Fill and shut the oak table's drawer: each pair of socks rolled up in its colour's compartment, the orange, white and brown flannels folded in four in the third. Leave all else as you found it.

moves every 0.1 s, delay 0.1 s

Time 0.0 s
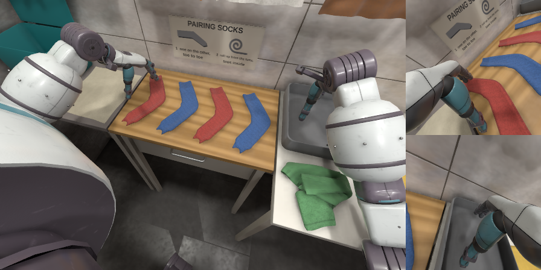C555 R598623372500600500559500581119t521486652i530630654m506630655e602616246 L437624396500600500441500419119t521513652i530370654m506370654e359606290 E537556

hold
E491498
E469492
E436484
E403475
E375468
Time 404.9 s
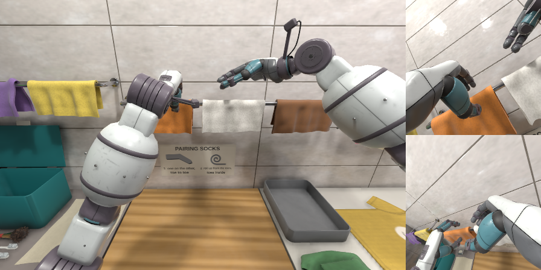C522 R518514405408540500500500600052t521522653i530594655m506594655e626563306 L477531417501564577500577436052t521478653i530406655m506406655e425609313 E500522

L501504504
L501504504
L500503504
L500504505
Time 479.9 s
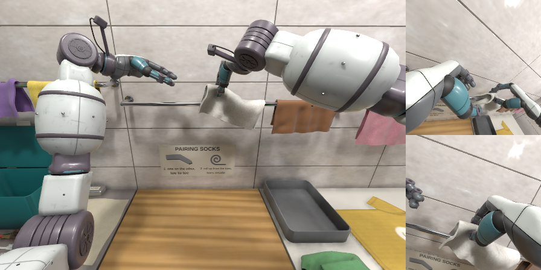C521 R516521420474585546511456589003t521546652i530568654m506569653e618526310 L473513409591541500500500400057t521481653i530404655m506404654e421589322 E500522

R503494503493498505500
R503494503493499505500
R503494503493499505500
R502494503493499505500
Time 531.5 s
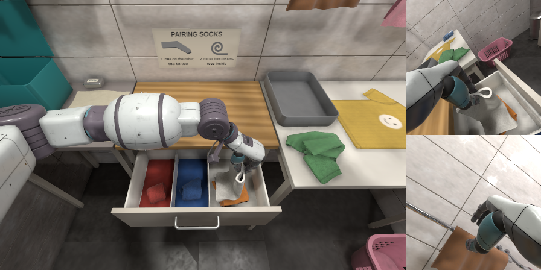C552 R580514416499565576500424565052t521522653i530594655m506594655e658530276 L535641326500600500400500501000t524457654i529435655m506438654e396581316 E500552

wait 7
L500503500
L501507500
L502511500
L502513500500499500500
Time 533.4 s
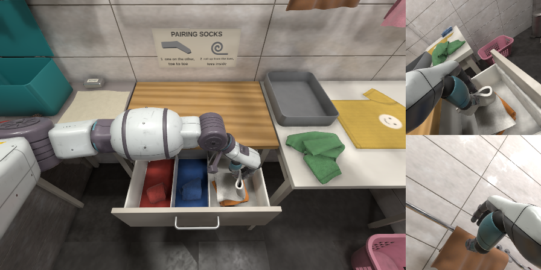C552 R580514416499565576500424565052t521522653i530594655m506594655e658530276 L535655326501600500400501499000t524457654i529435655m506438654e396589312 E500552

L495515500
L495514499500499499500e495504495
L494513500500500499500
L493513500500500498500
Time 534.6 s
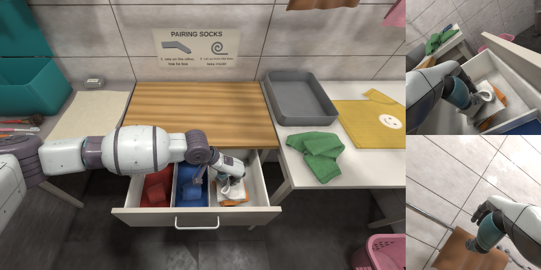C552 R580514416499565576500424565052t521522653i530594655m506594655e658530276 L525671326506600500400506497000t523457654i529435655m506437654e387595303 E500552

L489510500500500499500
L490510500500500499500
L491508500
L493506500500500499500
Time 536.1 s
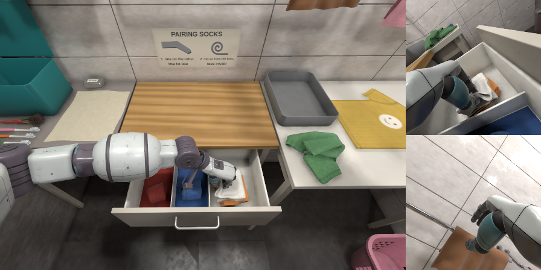C552 R580514416499565576500424565052t521522653i530594655m506594655e658530276 L520676326508600500400508496000t523457654i529435655m506437654e383596299 E500552

L503500498
hold
hold
hold
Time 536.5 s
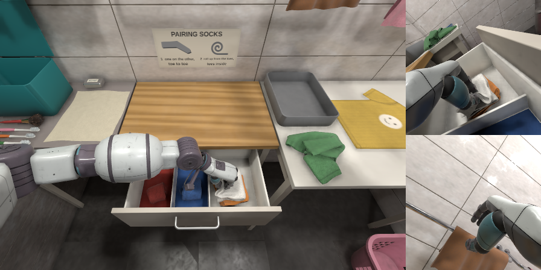C552 R580514416499565576500424565052t521522653i530594655m506594655e658530276 L521676325508600500400508497000t523457654i529435655m506437654e384597300 E500552

Lt499488496i500508497m500501499
Lt498496498i500499499m500493500
Lt498505499i500485501m500485500
Lt498508499i500483500m500484500
Lt499510500i500486499m500487500
Lt499506500i500495499m500494500
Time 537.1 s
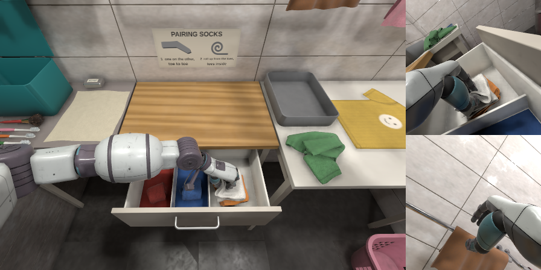C552 R580514416499565576500424565052t521522653i530594655m506594655e658530276 L521676325509600500400509497020t522462653i530421656m506422654e384597300 E500552

Lt500502500
hold
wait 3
L500498500
L500496500
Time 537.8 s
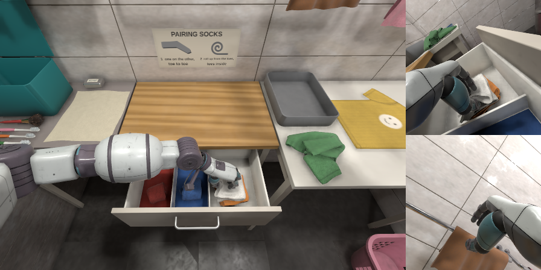C552 R580514416499565576500424565052t521522653i530594655m506594655e658530276 L521676325508600500400508497027t521466653i530418655m506418654e384597300 E500552

L499493500e499494503
L499492500500500501500
L499490500
L499491500500500502500
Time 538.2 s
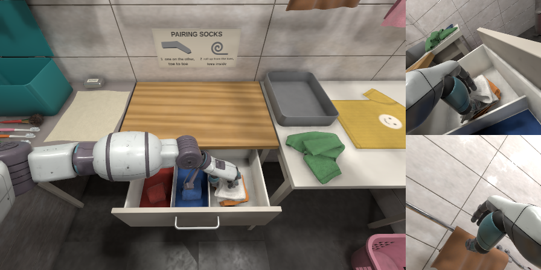C552 R580514416499565576500424565052t521522653i530594655m506594655e658530276 L521673325508600500400508496027t521466653i530418655m506418654e383594301 E500552

L497491500
L498491500500500501500
L497491500500500501500
L497491500500500502500
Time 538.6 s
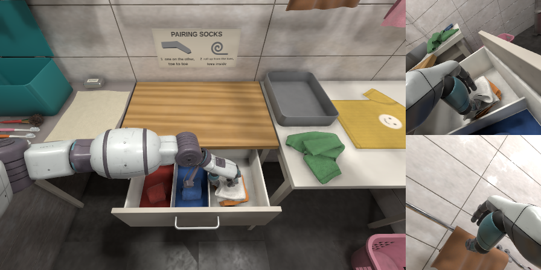C552 R580514416499565576500424565052t521522653i530594655m506594655e658530276 L520669325506600500400506496027t521466653i530418655m506418654e382593301 E500552

L498491500
L499491500500500502500
L498491500
L499490500499500501500
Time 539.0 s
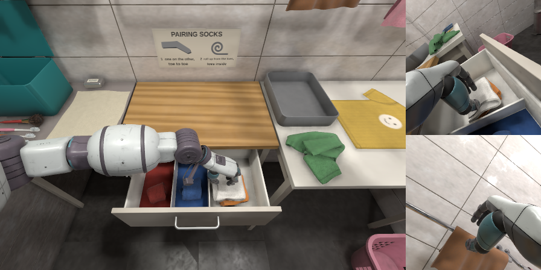C552 R580514416499565576500424565052t521522653i530594655m506594655e658530276 L519665325503600501400503496027t521466653i530418655m506418654e382590302 E500552

L499491500499500501500
L500491500500500501500
L500491500500500501500
L501490500500500501500
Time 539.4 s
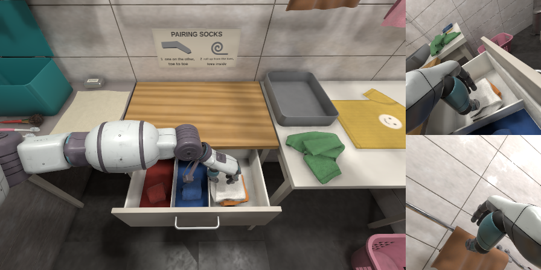C552 R580514416499565576500424565052t521522653i530594655m506594655e658530276 L519662325502600500400502496027t521466653i530418655m506418654e382589303 E500552

L501490500500500501500
L500491500500500501500
L500493500500500501500
L500495500500500501500
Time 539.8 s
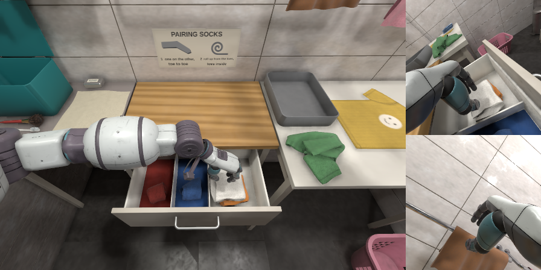C552 R580514416499565576500424565052t521522653i530594655m506594655e658530276 L519658325501600500400501496027t521466653i530418655m506418654e382587304 E500552

L500497500
hold
hold
hold
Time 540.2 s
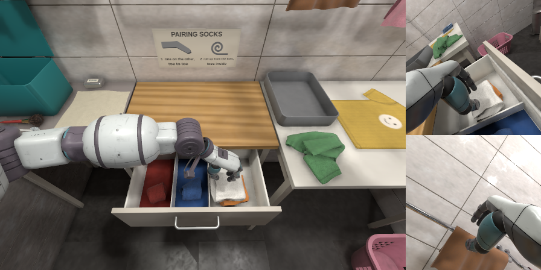C552 R580514416499565576500424565052t521522653i530594655m506594655e658530276 L519657325500600500400500496027t521466653i530418655m506418654e382587305 E500552

L501491501t500503500i500497500m500496500e500493504
L501480501t500507500i500493500m500493500e499488506
L501467501t500510500i500490500m500490500e498483508
L502460500t500511500i500489500m500489500
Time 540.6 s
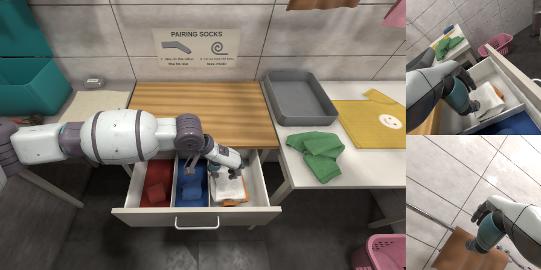C552 R580514416499565576500424565052t521522653i530594655m506594655e658530276 L519649325500600500400500496040t521472653i530412655m506412654e382582307 E500552

L502456503499499500500t500511500i500489500m500489500
L502455505499498500500t500509500i500491500m500491500
L502456506498497500500t500506500
L502456507498496500500e501477509
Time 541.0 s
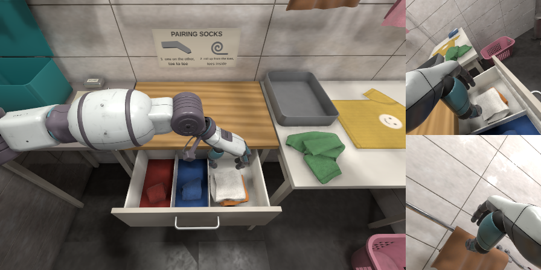C552 R580514416499565576500424565052t521522653i530594655m506594655e658530276 L520630327500600499400500494063t521483653i530400655m506400654e381574310 E500552

L502457509497495500500e501476509
L502457511497494499500e502479508
L503458512496493499500e502480508
L503458514496492499500
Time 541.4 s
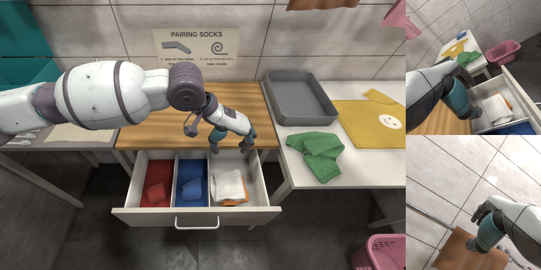C552 R580514416499565576500424565052t521522653i530594655m506594655e658530276 L521612331502600495401501485064t521484653i530400655m506399654e382565314 E500552

L503457516496491499500
L502459517496491499500
L502458518496491499500
L503458517495490499500e505478508
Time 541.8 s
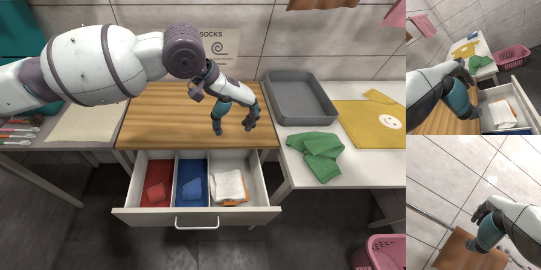C552 R580514416499565576500424565052t521522653i530594655m506594655e658530276 L522594338504599489404501472064t521484653i530400655m506399654e383558317 E500552

L503458517495490498500e504477507
L503459518495490498500e504480506
L503461519495489497500e505483505
L503461521495489496500e504484504
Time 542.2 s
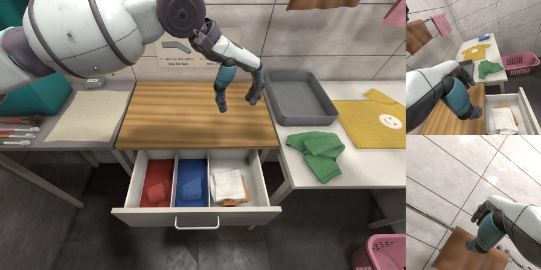C552 R580514416499565576500424565052t521522653i530594655m506594655e658530276 L524575346511598482410502456064t521484653i530400655m506399654e385549319 E500552

L502463522494489495500e503486503
L503463522494489494500e503487503
L503465523493489494500
L504465525493488493500
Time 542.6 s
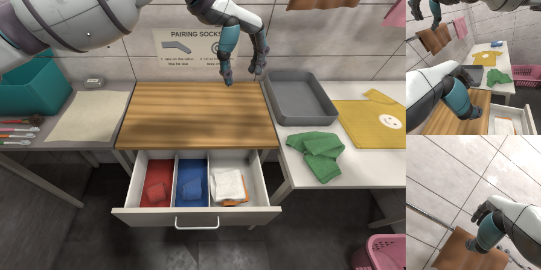C552 R580514416499565576500424565052t521522653i530594655m506594655e658530276 L525561354520595476418503443064t521484653i530400655m506399654e387543321 E500552

L504466525493488492500
L504466526493488491500
L503467526493488491500
L503468526493487491500e503491502
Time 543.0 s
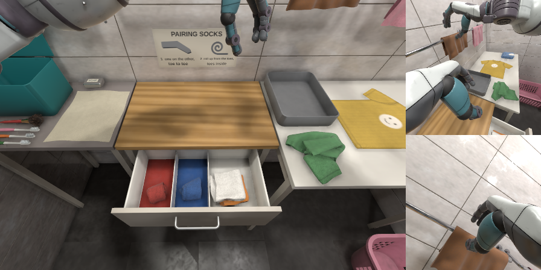C552 R580514416499565576500424565052t521522653i530594655m506594655e658530276 L527546365536589471429506429064t521484653i530400655m506399654e389541322 E500552

L504468525493487491500e503490502
L504467525493488491500e506491503
L504468525492488491500e506492503
L504467526493487490500e506491503
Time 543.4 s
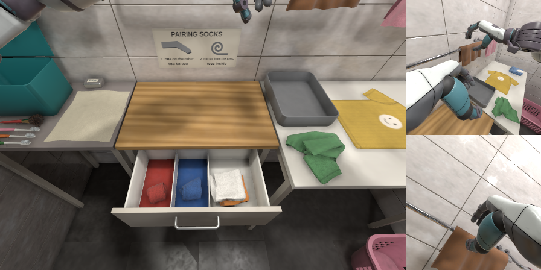C552 R580514416499565576500424565052t521522653i530594655m506594655e658530276 L530530377554578469446504416064t521484653i530400655m506399654e391537323 E500552

R500501500500500499500 L504470526493487490500e507493504
L505471526494487491500e506493503
L505473526494487490500e506493503
L505473527495487490500
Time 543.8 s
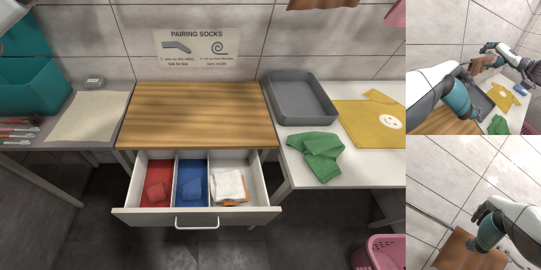C552 R580514416500565576500424565052t521522653i530594655m506594655e658530276 L532519387568568473461503408064t521484653i530400655m506399654e394533325 E500552

L505477527496487490500
L506479528497487490500
L507482528497487489500
L507483528497487489500
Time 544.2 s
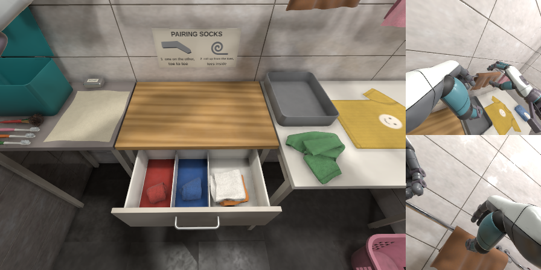C552 R580514416500565576500424565052t521522653i530594655m506594655e658530276 L535508401583554484481501402064t521484653i530400655m506399654e398532326 E500552

L507485528498486489500e507496503
L507486528499486490500
L506489523499489492500
L505493517499492494500
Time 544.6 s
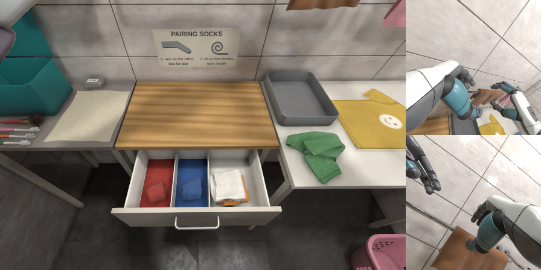C552 R580514416500565576500424565052t521522653i530594655m506594655e658530276 L538503411590544496496500400064t521484653i530400655m506399654e401531328 E500552

L502497509500495496500
L501499503
hold
hold
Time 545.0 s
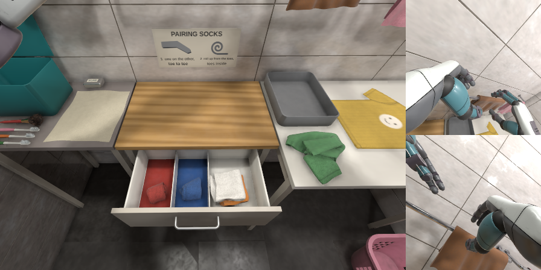C552 R580514416500565576500424565052t521522653i530594655m506594655e658530276 L539501414591540500500500400064t521484653i530400655m506399654e402531328 E500552

E499497
E491481
E476452
E460420
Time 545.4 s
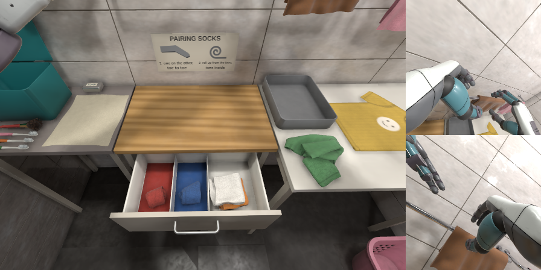C546 R571516418496565576496424565052t521522653i530594655m506594655e655532282 L530503414591541505505500400064t521484653i530400655m506399654e398533322 E497546

E450401
E451402
E463425
hold
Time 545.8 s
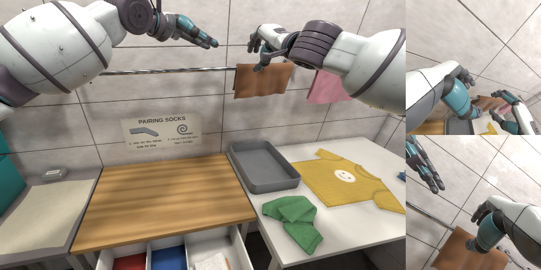C525 R538523424483565574485424563052t521522653i530594655m506594655e644539305 L498511413589541520522500403064t521484653i530400655m506399654e384540300 E487526

hold
hold
hold
hold
hold
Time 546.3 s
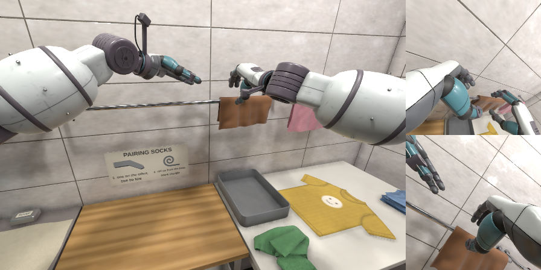C521 R532525425480565574483424563052t521522653i530594655m506594655e642540309 L492512412588541523525500403064t521484653i530400655m506399654e381542296 E485522

hold
R501502503
R502504505
R502506508
R502507511
R501508512
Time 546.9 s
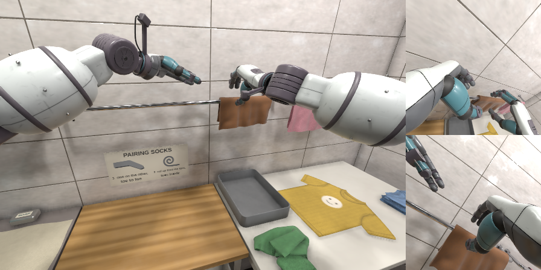C521 R532526428480565574483424563052t521522653i530594655m506594655e641541310 L492512412588541523525500403064t521484653i530400655m506399654e381542296 E485522

R501509511
R499509511
R498509511
R497509511
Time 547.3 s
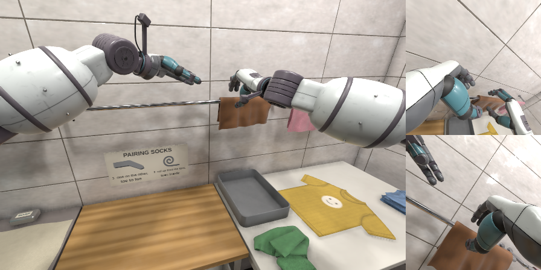C521 R532530433480565574483424563052t521522653i530594655m506594655e640543311 L492512412588541523525500403064t521484653i530400655m506399654e381542296 E485522

R498510510
R498508508e497500503
R499505506
R499502503
